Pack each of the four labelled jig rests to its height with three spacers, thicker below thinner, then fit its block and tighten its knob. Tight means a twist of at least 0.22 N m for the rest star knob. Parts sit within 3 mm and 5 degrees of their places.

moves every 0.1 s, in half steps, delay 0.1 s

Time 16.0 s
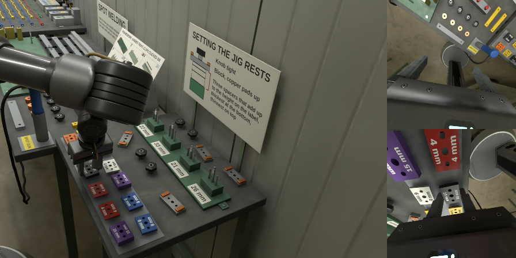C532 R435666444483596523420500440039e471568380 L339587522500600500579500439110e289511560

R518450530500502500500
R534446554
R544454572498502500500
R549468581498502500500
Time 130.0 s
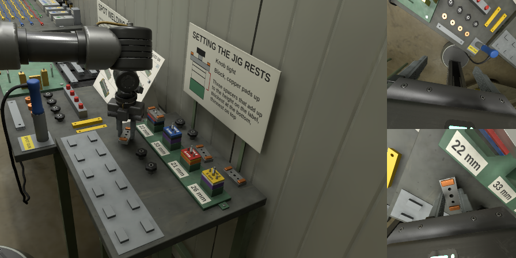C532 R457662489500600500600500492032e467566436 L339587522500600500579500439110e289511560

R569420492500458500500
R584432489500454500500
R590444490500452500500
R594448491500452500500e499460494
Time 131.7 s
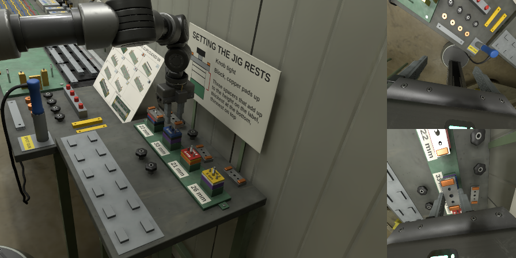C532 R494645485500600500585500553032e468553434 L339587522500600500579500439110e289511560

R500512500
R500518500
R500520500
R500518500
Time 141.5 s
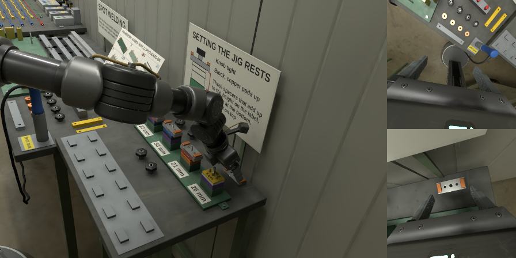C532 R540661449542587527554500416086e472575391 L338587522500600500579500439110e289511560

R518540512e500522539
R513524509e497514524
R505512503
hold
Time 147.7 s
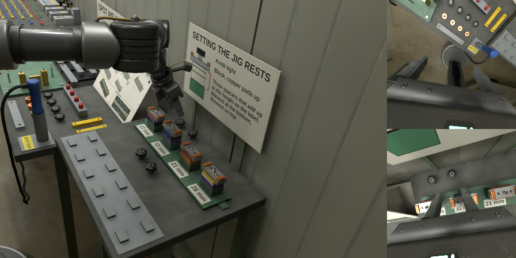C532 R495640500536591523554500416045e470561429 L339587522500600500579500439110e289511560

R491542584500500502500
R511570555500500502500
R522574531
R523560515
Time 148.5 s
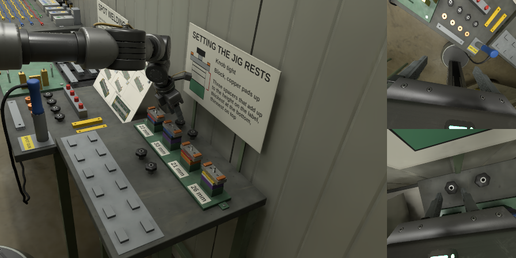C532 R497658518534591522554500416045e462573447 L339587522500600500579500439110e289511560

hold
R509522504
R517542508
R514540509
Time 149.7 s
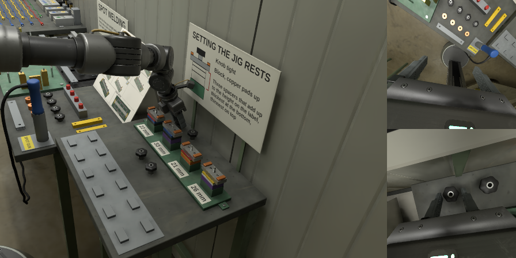C532 R500666520534591522554500416036e459579451 L339587522500600500579500439110e289511560

hold
hold
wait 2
R493484496
R487466491e514468482
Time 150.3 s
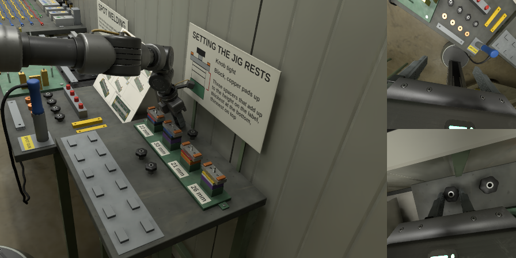C532 R499665519534591522554500416035e460578450 L339587522500600500579500439110e289511560

R480442486
R471426482500496500500
R472432486500470500500
R477448491500440502500
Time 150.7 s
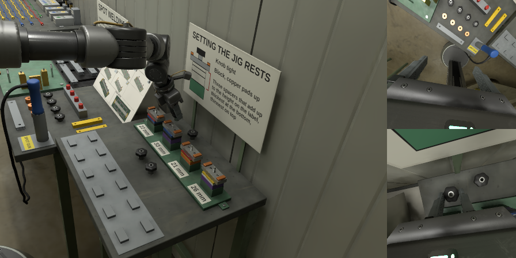C532 R495653517534591524558500418035e465568441 L338587522500600500579500439110e290510560

R476460495500418502500
R475464495500406500500e521466445
R469466492500402500500e515466458
R461470490500400502500e510470473
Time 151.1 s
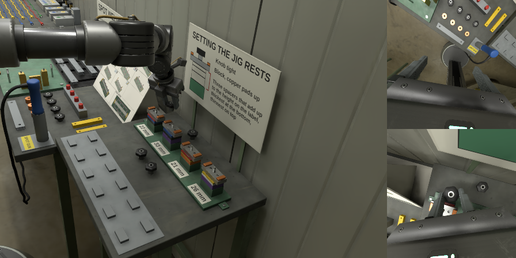C532 R489645515513591538595500468035e469561430 L339587522500600500579500439110e289511560

R458478487500400502500e504474493
R458488483500404500500e499478506
R464500485502424500500e493488515
R474512489500450500500
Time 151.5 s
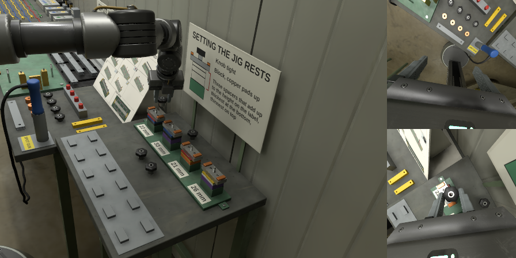C532 R480641512485591538592500539035e469557430 L338587522500600500579500439110e289511560

R487508495500476500500
hold
R498500498
R498500498500500500500
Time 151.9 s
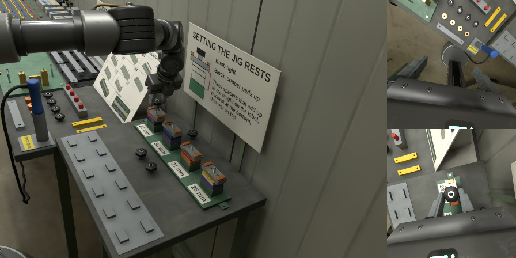C532 R478642511478591535585500553035e469557431 L339587522500600500579500439110e289511560

R500500500
R500504500
R498508500
R498512500
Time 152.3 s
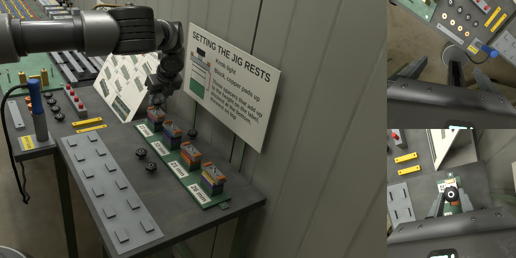C532 R478643510478591534585500553035e469558431 L339587522500600500579500439110e289511560

R500514500
R500512500
R500510500
R500508500
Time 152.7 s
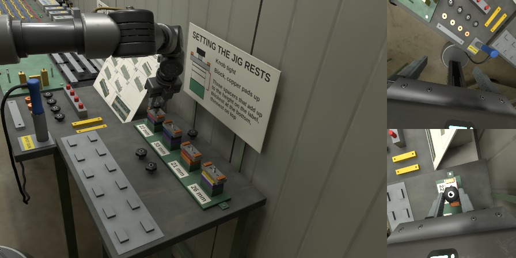C532 R478646510478591535585500553035e469559432 L339587522500600500579500439110e289511560

R500508500
hold
hold
hold
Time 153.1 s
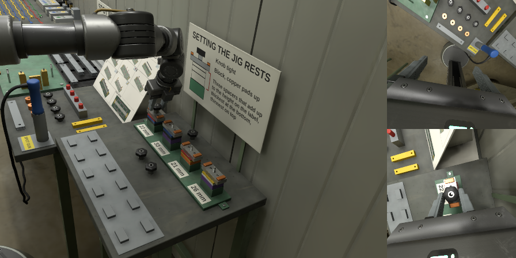C532 R478647511478591535585500553035e469560432 L339587522500600500579500439110e289511560

hold
R498502500500500500515
R498502500500500500510
hold
hold
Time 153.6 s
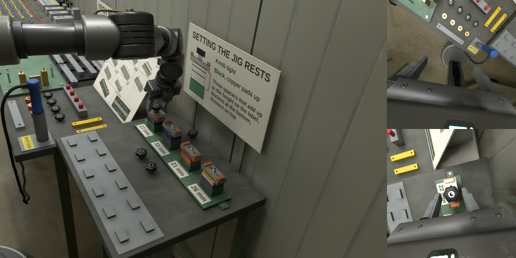C532 R477647511478591535585500553045e469560432 L339587522500600500579500439110e289511560

hold
hold
R500502500495476495500
R500506500486436487500
R502504502484408480500
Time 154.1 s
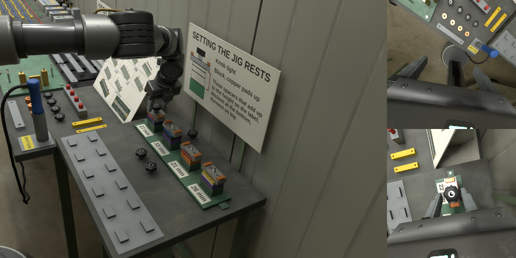C532 R478648510476593529576499565045e465558441 L339587522500600500579500439110e289511560

R499502504484400476500e434498615
R498498502489398473500e443510590
R496500497493398472500e462504558
R501500496500400471500e484492519
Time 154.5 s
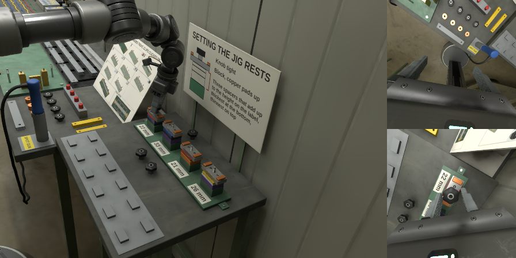C532 R477648511485599501502499600045e454558460 L338587523500600500579500439110e289511560

R501500496506398473500e507486487
R502498500506400479500
R500500502504398491500e508492489
R498500502500400498500e502504498
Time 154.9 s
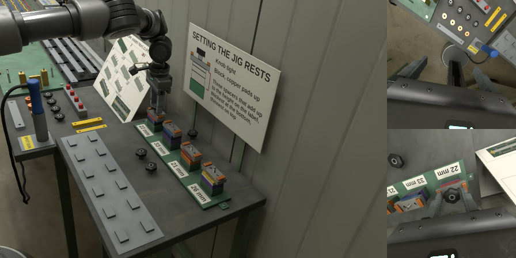C532 R478648511500600500431500572045e455555457 L339587522500600500579500439110e289511560

R500500500500400500500
R500500500500398500500e503496496
R500500498500400500500
R500500498500400500500e500504500
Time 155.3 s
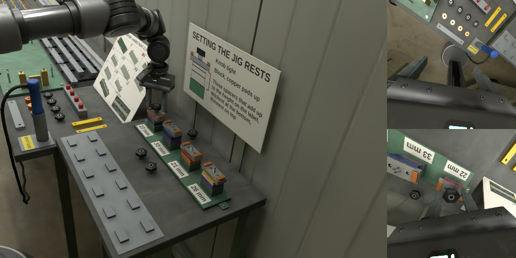C532 R478648510500600500400500503045e455554457 L339587522500600500579500439110e289511560

R500498500500400500500e502504498
R500500500500400500500e498502502
R500502500500398500500e498502502
R500500500500398500500
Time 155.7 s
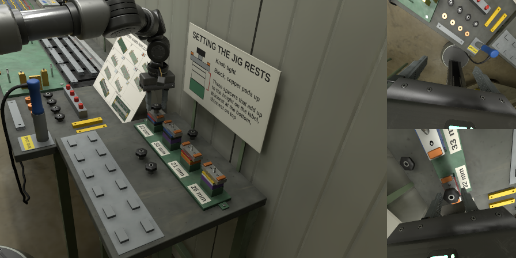C532 R478648511500600500420500440045e456555457 L339587522500600500579500439110e289511560

R500498500500398500500
R498498500500422500500
R498500500500462500500
hold
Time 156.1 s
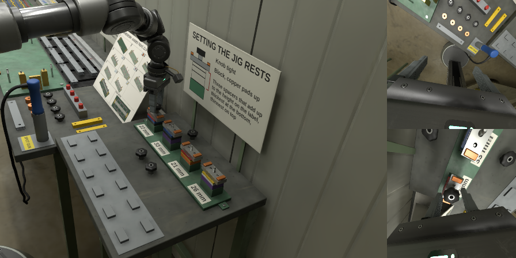C532 R478648511500600500473500404045e455552458 L338587522500600500579500439110e289511560

hold
R500498500500536502478
R500498500500572500500
R500500500500592500500
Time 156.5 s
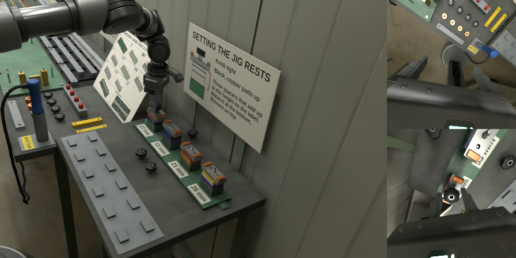C532 R478648511500600500456500410045e455553457 L339587522500600500579500439110e289511560

R500502500500602500500
R500502500500604500500
R500502500500606500500
R500502500500606500500
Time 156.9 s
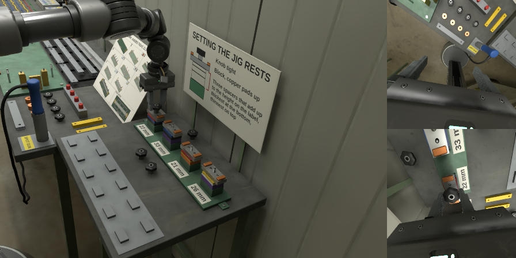C532 R478648511500600500406500466035e456558457 L339587522500600500579500439110e289511560

R500502500500606500500
R500502500500606500500e504508499
R498502500500606500500e504498499
R498502500500604500500e500496500
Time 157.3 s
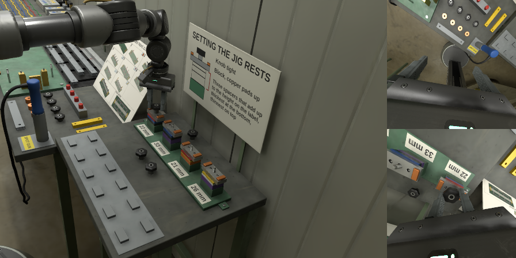C532 R478648511500600500411500545035e456560457 L338587522500600500579500439110e289511559

R498502500500602500500e502498500
R498502500500604500500
R498502500500604500500e500500500
R498502500500604500500
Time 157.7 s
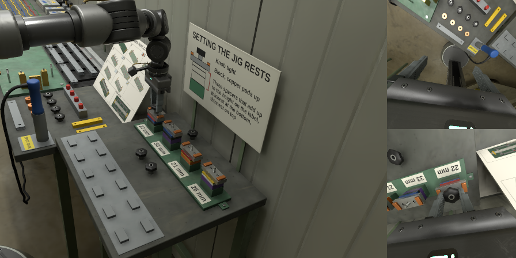C532 R478648511500600500479500598035e456560457 L339587522500600500579500439110e289511560

R498502500500604500500e502502500
R498502500500606500500e502498500
R498502500500606500500e502498500
R498502500500606500500e502502498
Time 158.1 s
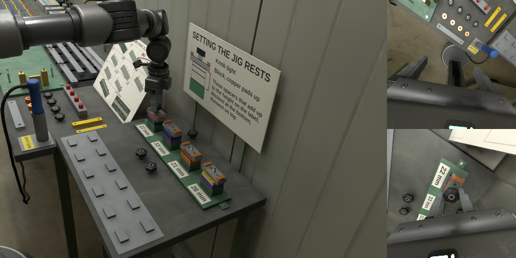C532 R478648511500600500547500588035e456560457 L339587522500600500579500439110e290510560

R498502500500606500500e502502498
R498502500500604500500e502502498
R500502500500604500500e500502500
R500502500500604500500e502500500
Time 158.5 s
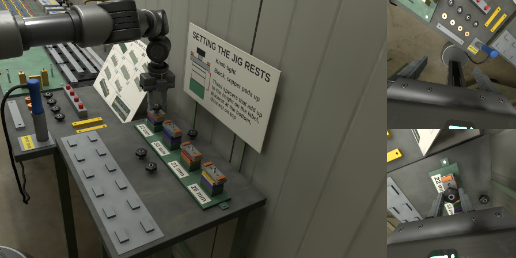C532 R478648511500600500598500518035e456560456 L339587522500600500579500439110e289511559

R500502500500606500500e502498500
R500502500500604500500
R500502500500604500500e502500500
R500502500500596500500
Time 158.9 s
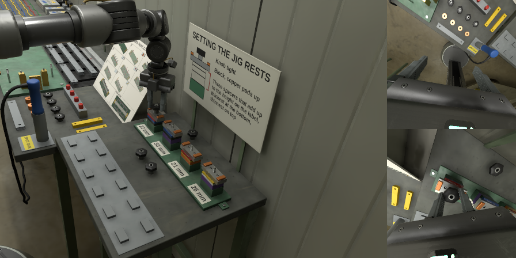C532 R478648511500600500587500451035e457560456 L339587522500600500579500439110e289510560

R500502500500576500514e498498500
R500502500500514500510
R500502500500448500500
R500498500500410500500
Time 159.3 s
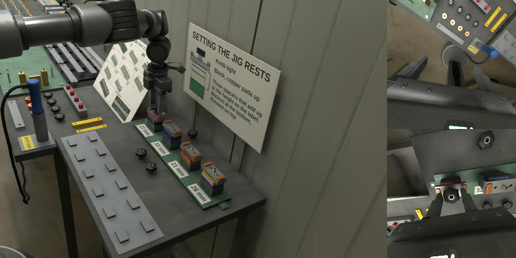C532 R478649511500600500574500433045e456559457 L339587522500600500579500439110e289511560

R500498500500396500500
R500498500500392500500
R498500500500392500500
R500498500500392500500e500490500
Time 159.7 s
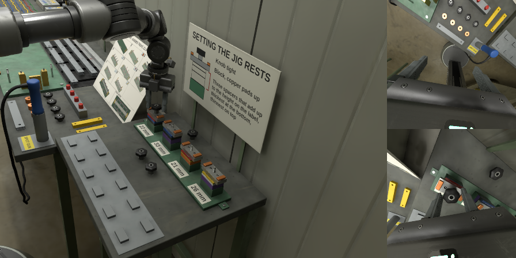C532 R478649511500600500600500497045e456556457 L339587522500600500579500439110e289511560

R500498500500390500500e500498500
R500500500500392500500
R500500500500392500500e502500498
R500500500500392500500
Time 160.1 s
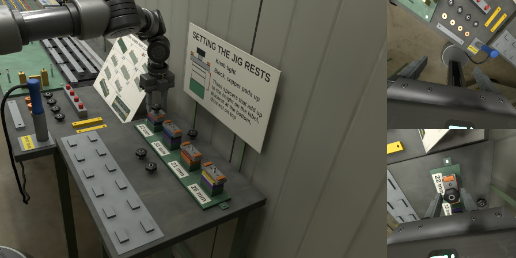C532 R478648511500600500570500572045e455555457 L339587522500600500579500439110e289511560

R500500498500392500500e503502496
R500500500500390500500e502506498
R500500500500390500500
R500500500500392500500e502496498
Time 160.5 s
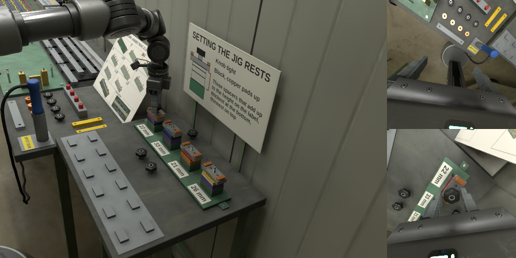C532 R478648511500600500494500600045e455555458 L339587522500600500579500439110e289510560

R500500500500392500500e502504498
R500500500500392500500e502504498
R500500500500392500500
R500500500500390500500e500498500
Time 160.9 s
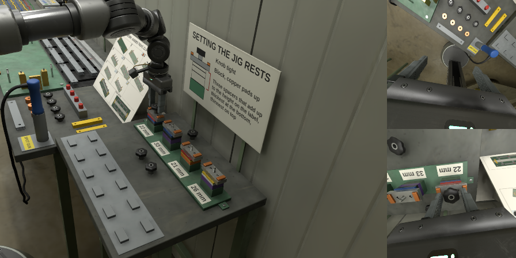C532 R478649511500600500422500563045e455555458 L339587522500600500579500439110e289510560

R500498500502392500500e503502495
R500500500500392500500e505504495
R500498500500392500500e502504498
R500498500500392500500
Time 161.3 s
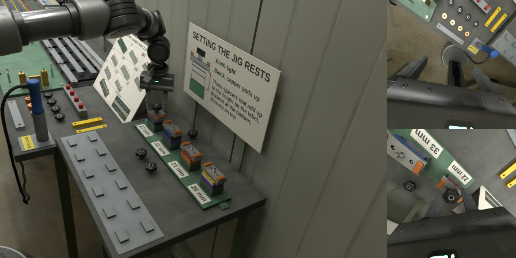C532 R478648511500600500401500485045e456555457 L339587522500600500579500439110e289511559

R500502498500392500500e500496500
R500500500500402500500
R500500500500424500478
R500498500500488500500
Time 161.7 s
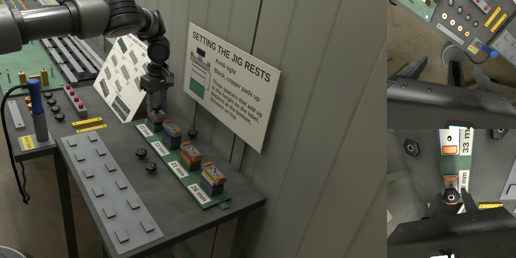C532 R478648511500600500439500421045e455553457 L339587522500600500579500439110e289511560

R500500500500552500500
R500502500500588500500
R500502500500604500500
R500502500500610500500
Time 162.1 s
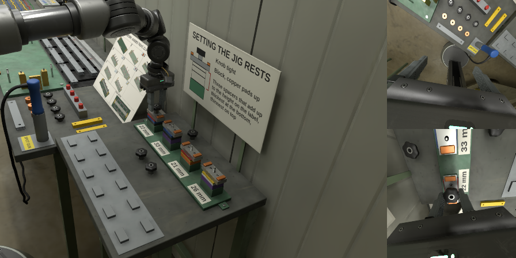C532 R478648511500600500408500460034e456557457 L339587522500600500579500439110e289511560

R500502500500610500500
R500502500500610500500
R498502500500610500500e502508500
R498502500500610500500
